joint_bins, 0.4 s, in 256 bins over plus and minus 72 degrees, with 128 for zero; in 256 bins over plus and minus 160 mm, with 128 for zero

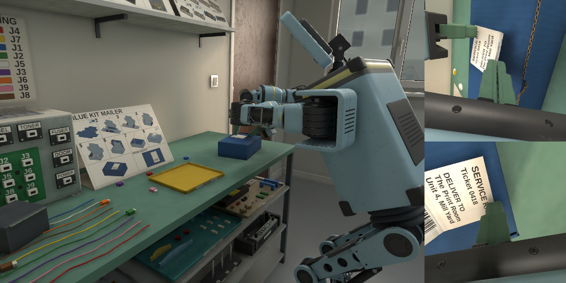R joints 122 13 -91 60 84 -78 -58, 681 -77 90, 24 6 -97, 93 28 24, 0. L joints 116 -2 -98 93 32 -97 14, 570 -75 101, 82 11 -57, -56 -8 -82, 0. Torso joints 357. Base. Camera -313 1072 441, 69 -67 -26, -70 -72 0

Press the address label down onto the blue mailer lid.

128 128 128 128 128 128 128 0 128 128 129 130 129 126 129 35 128 128 128 128
